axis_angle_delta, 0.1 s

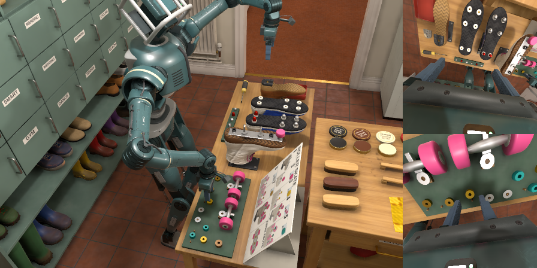R 317 -341 63, 0 0 -100, -2 -100 0, 42. L 472 223 435, 0 0 -100, 0 -100 0, 110. Base. Camera 624 -1265 1257, -24 71 -66, 96 27 -7

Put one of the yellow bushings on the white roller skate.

right position: 0.0 0.1 -2.1; rotation: 0.37 0.93 -0.09 0.3
